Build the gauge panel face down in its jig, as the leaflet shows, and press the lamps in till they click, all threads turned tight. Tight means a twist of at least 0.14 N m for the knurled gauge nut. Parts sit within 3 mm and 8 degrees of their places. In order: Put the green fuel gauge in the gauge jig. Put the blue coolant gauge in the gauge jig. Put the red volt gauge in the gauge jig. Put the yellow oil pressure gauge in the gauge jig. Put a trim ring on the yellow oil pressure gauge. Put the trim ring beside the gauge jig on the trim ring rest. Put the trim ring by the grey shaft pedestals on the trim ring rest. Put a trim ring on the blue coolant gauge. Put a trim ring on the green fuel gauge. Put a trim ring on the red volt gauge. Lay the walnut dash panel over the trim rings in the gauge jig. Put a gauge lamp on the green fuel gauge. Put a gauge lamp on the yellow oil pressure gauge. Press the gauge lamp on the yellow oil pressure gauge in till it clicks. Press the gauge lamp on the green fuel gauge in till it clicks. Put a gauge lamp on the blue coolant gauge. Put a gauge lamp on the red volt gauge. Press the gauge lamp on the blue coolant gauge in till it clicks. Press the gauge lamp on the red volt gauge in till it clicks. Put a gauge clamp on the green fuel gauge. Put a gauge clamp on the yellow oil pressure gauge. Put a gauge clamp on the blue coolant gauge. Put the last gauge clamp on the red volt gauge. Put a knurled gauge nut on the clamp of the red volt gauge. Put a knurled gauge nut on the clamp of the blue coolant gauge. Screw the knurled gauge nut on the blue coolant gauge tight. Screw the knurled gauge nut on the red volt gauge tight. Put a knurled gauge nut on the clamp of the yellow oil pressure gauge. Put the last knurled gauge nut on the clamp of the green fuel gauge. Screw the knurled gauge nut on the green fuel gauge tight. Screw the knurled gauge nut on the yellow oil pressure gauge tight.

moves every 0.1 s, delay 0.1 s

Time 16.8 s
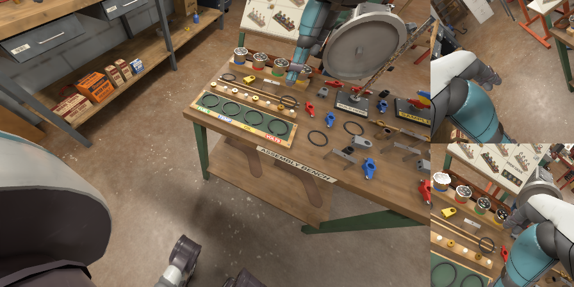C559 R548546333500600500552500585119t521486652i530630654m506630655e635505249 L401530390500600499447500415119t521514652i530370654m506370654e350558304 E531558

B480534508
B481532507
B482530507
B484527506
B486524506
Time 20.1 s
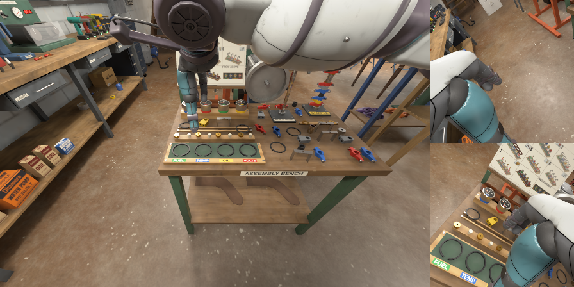C544 R487552338500600500500500600119t521486652i530630654m506630655e603511311 L331536310500600499499499400119t521514652i530370654m506370654e331564209 E500543

R524500504500496500500t500506501i500493501m500493500
R539500506500494500500t500509501i500490501m500490500
R549500508500493500500t500510500i500490500m500489500e551509471
R553500509500492501500t500511500i500491500m500489500
R553500509500492501500t500511500i500491500m500490500
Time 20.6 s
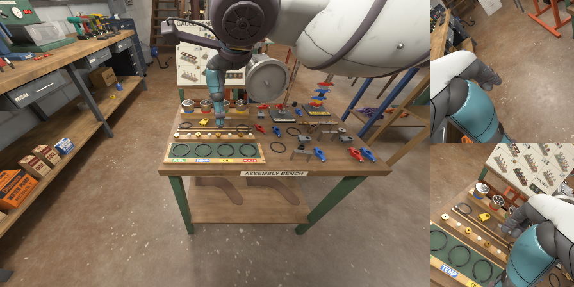C544 R507552342500600500489500599096t522500653i530615655m506616654e624515299 L331536310500600500499500400119t521514652i530370654m506370654e331564209 E500543

R553500509500492500500t500511500i500490500m500490500e548514461
R553500509500492500500t500506500i500491500m500495500e546512458
R553500509500492500500t500505500i500497500m500495500e543513457
R554501509500492500500t500499500i500501500m500499500e538513457
R553500509500492500500t500510500i500494500m500496500e533511458
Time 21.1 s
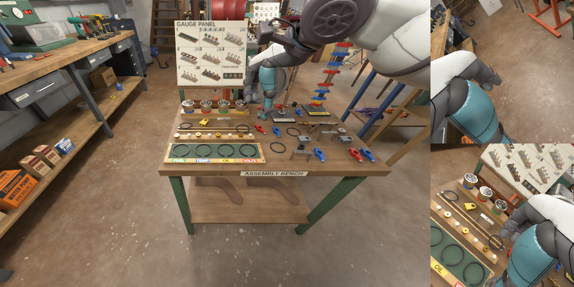C544 R532552346500600500476499597075t522510653i530605655m506606654e643521282 L331536311500600500499500400119t521514652i530370654m506370654e331564209 E500543

R553499509500492500500t500501500i500499500m500499500e530509458
R553500509500492500500t500504500i500498500m500498500e526510460
R552501509500492500500t500498500e522510463
R544506508500493500500e517509469
R534512506500495500500m500499500e512507476
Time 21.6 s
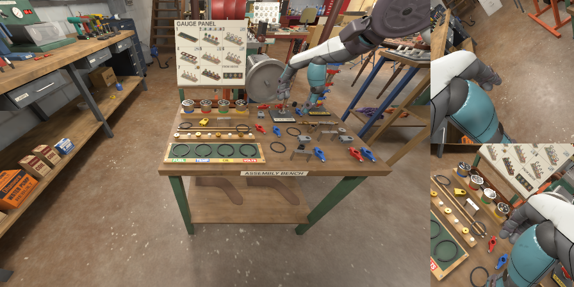C544 R559552351500600501461499592070t522513653i530603655m506604655e659527261 L331535310500600500499500400119t521514652i530370654m506370654e331564209 E500543

R519517504500497500500
R507517501
R500512500
hold
hold
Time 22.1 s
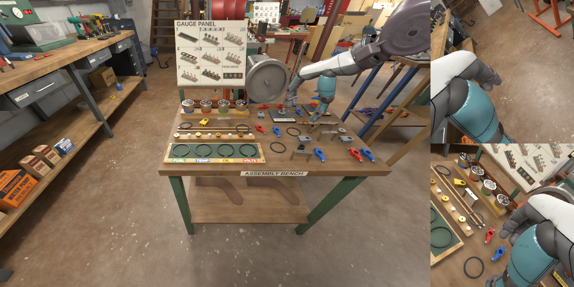C544 R566560352499600500458499591070t522513653i530603655m506603655e662530253 L331536311500600499499499400119t521514652i530370654m506370654e331564209 E500543

R500499500
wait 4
L500501501
L501502503500500499500
L501504504500501499500e501503504
L502504505500501499500e501504505
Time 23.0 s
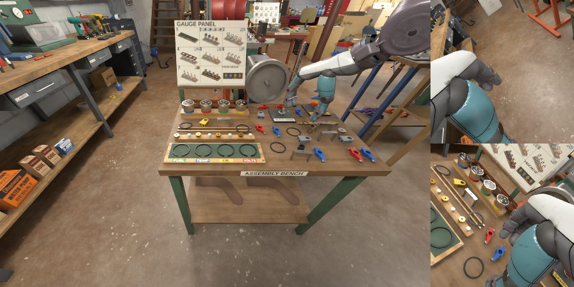C544 R566560352500600501458499591070t522513653i530603655m506603655e662530253 L332536311501600499499499400119t521514652i530370654m506370654e331564209 E500543

L502505506500501499500e502507507
L503505507500501498500e502506508
L503506508500502498500e502506507
L504507509500502498500e502505507
L505507511500502498500e502506508
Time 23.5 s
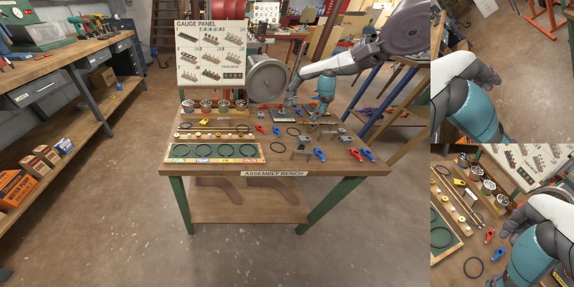C544 R566559352500600501458499591070t522513653i530603655m506603655e662530253 L333539315504600499497499400119t521514652i530370654m506370654e332567212 E500543

L506508513500502498500e503508511
L507508514501502497500e503507511
L508508515501503497500e504508512
L509508516500503497500e504508515
L510508517500503498500e504507517
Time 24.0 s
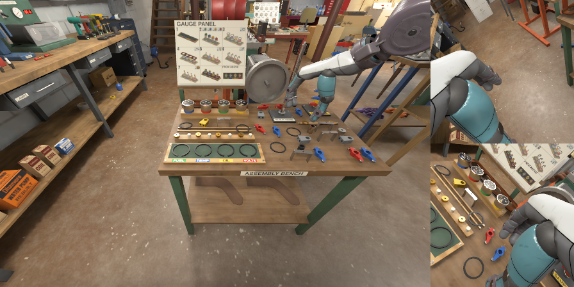C544 R566559352500600501458499591070t522513653i530603655m506603655e662530254 L337543322508600499492500400119t521514652i530370654m506370654e333570218 E500543

L512508519500503498500e505508517
L514507520501504498500e505506517
L515506521501505497500e506507519
L517505522501505497500e506505521
L519504524501505498500e506504523
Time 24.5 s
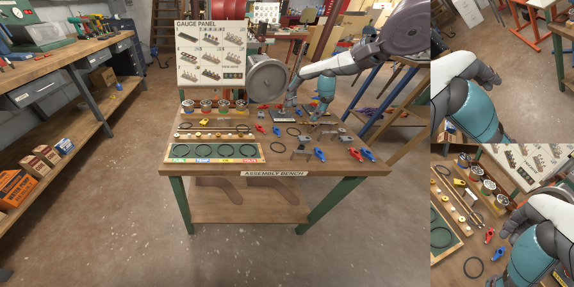C544 R566559352500600501458499591070t522513653i530603655m506603655e662530254 L344547332513599499485501401119t521514652i530370654m506370654e335573227 E500543

L521504525501505499500e507503524
L523504526501505498500e508503525
L526503527501506498500e509502526
L529505530501507498500e510502528
L534506533501508498500e512504530
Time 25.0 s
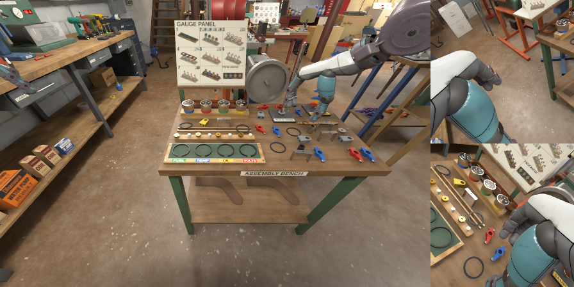C544 R566560352500600501458499591070t522513653i530603655m506603655e662530254 L357550347516599498474502403119t521514652i530370654m506370654e340574243 E500543

L541509536501510497500e514504533
L549511539501511497500e517504536
L557513541502512497500e519503537
L566514542502514497500e522503539
L572513541502515497500e525501541
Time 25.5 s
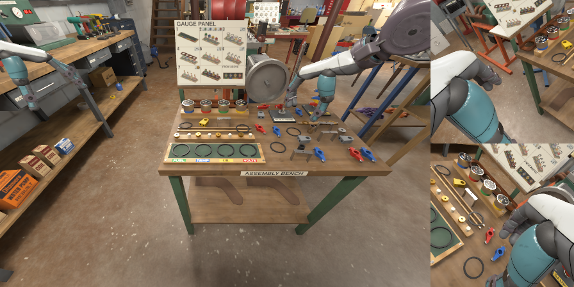C544 R566559352500600500458499591070t522513653i530603655m506603655e662530254 L384556367520598495455505411119t521514652i530370654m506370654e349575262 E500543

L577512539502515497500e527499542
L579509536503515498500e528497540
L580507532503515499500e529494539
L580504527503514500500e529490538
L578503523503514500500e529488535
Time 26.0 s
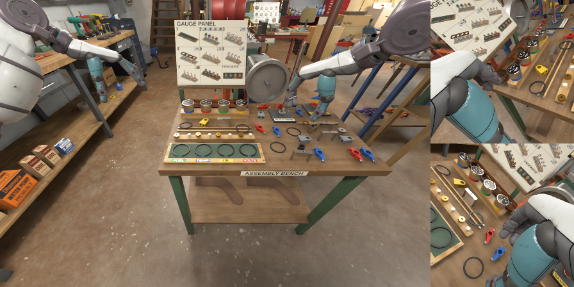C544 R566559352500600500458499591070t522513653i530603655m506603655e662530253 L425560384520598492433508427119t521514652i530370654m506370654e365571284 E500543

L576502519504513501500e529486533
L572501515504512501500e528484531
L569502512503512502500e527483528
L565501509503511503500e527482526
L560500507504510503500e525481523
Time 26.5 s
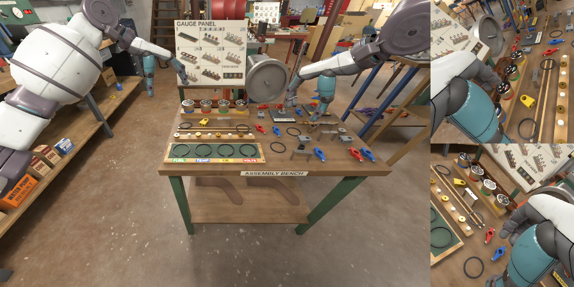C544 R566559352500600500458499591070t522513653i530603655m506603655e662530253 L462561392514599493417507444119t521514652i530370654m506370654e380562301 E500543

L555500504504509503500e524482520
L550501503503508503500e523482518
L545501502503508503500e521482516
L540501501503507503500e519483514
L535501501503506503500e518485512
